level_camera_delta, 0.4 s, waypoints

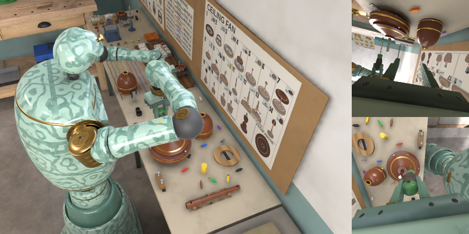R -64 834 876, 0 100 -1, -83 0 -56, 31. L -18 920 1149, 43 30 -85, 89 0 45, 55. Base. Camera 1103, 0 70 72, 100 1 0

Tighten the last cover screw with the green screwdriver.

R530500495500401501491 L500500501500500500500 B500500501
